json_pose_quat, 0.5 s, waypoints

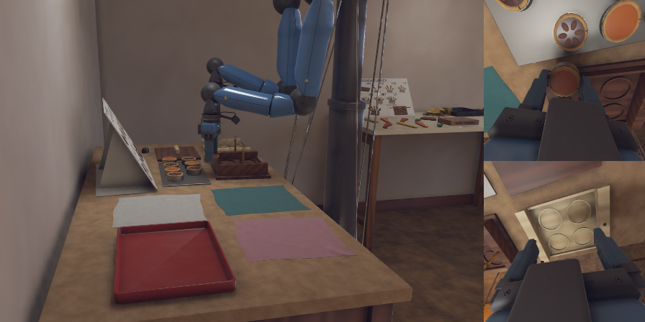R 369 -276 155, 0 0 -100, 0 -100 0, 94. L 418 108 79, 0 0 -100, -31 -95 0, 52. Base. Camera 546 1728 460, -14 -96 -24, -99 14 1
{"right": {"position": [0.369, -0.276, 0.155], "rotation": [0.001, 1.000, 0.000, 0.000], "gripper": 0.094}, "left": {"position": [0.418, 0.108, 0.079], "rotation": [0.000, -0.987, 0.159, -0.002], "gripper": 0.052}, "base": [0.000, 0.000, 0.000]}

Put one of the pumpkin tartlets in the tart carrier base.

{"left": {"position": [0.377, 0.071, 0.081], "rotation": [-0.001, -0.957, 0.291, 0.001], "gripper": 0.051}}
